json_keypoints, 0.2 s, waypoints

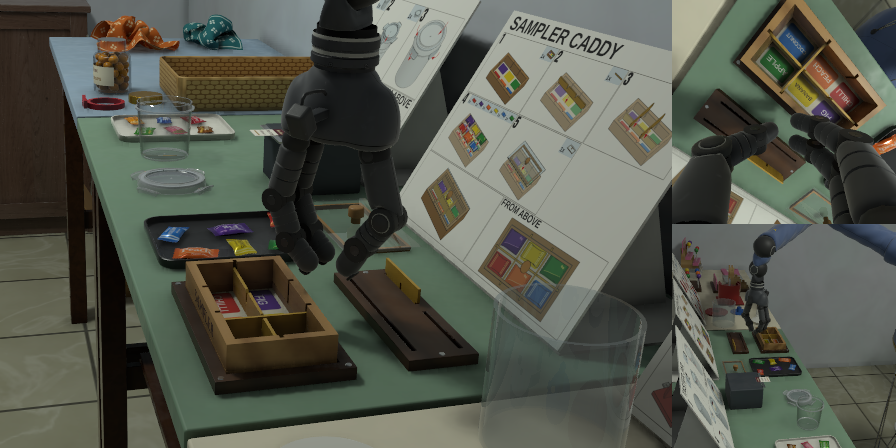R 754 -181 75, -1 3 -100, -85 52 2, 13, tips 0 -19 176, 15 17 178, -15 17 178. Camera 735 -1021 390, 2 95 -32, 100 0 6
{"arm": {"points": [754.3, -184.8, 194.5, 767.7, -189.5, 74.2, 739.5, -172.1, 74.9], "thumb": [0.0, -18.6, 176.1], "index": [15.2, 17.0, 177.6], "middle": [-15.2, 17.2, 177.8]}}

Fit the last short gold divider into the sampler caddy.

{"arm": {"points": [785.8, -150.9, 188.3, 804.0, -150.3, 68.5, 771.5, -146.0, 68.1], "thumb": [0.0, -18.1, 176.0], "middle": [-15.2, 16.4, 177.8]}}
